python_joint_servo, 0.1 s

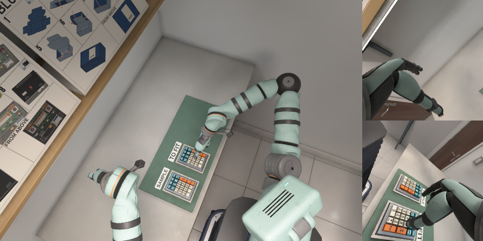R joints 121 99 -124 130 -68 41 130, 369 -240 1021, 0 0 -100, 35 94 0, 41, tips 13 3 105, 12 76 105, 5 37 63. L joints 121 45 -69 71 120 -111 89, 567 70 1302, 0 0 -100, -100 0 0, 81, tips 13 10 103, 18 -89 104, 3 -90 105. Torso joints 261. Base. Camera 262 160 2113, 20 -41 -89, -92 -40 -3
right.servo_j([2.107, 1.724, -2.166, 2.270, -1.188, 0.722, 2.271])
right.gripper.move(0.041)
right.move_thumb(0.013, 0.003, 0.105)
right.move_index(0.012, 0.076, 0.105)
right.move_middle(0.005, 0.037, 0.063)
left.servo_j([2.116, 0.778, -1.212, 1.242, 2.087, -1.945, 1.559])
left.gripper.move(0.081)
left.move_thumb(0.013, 0.010, 0.103)
left.move_index(0.018, -0.089, 0.104)
left.move_middle(0.003, -0.090, 0.105)
torso.move(0.261)
base.move(0.000, 0.000, 0.000)

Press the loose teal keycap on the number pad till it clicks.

finish()
